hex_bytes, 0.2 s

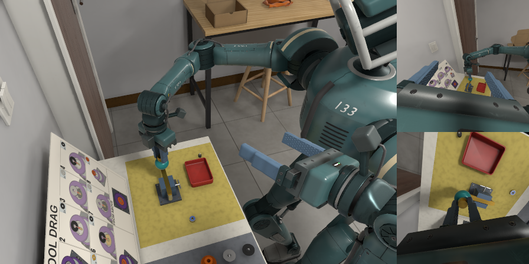R -131 734 656, 1 100 0, 75 -1 -67, 22. L 109 380 360, -66 11 74, 72 38 59, 110. Base. Camera 841, -1 69 72, 100 2 0

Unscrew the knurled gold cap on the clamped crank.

80080080080180280FAA4800800800800800800000800800800
